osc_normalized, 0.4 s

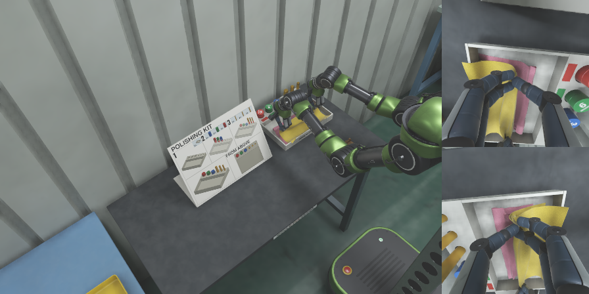R 699 -82 925, -1 0 -100, -100 1 1, 0, tips 0 -3 143, 12 11 145, -12 3 145. L 702 122 926, -1 0 -100, 100 -2 -1, 0, tips 0 3 143, 12 -10 144, -12 -8 146. Base. Camera -147 992 2321, 53 -33 -78, -61 -79 -8

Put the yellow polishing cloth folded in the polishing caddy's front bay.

[0.178, 0.000, -0.105, 0.000, 0.000, 0.000, 1.00, 0.000, 0.000, 0.000, 0.000, 0.000, 0.000, 0.000, 0.000, 0.000, 0.178, 0.003, -0.109, 0.000, 0.000, 0.000, 1.00, 0.000, 0.000, 0.000, 0.000, 0.000, 0.000, 0.000, 0.000, 0.000, 0.000, 0.000, 0.000]
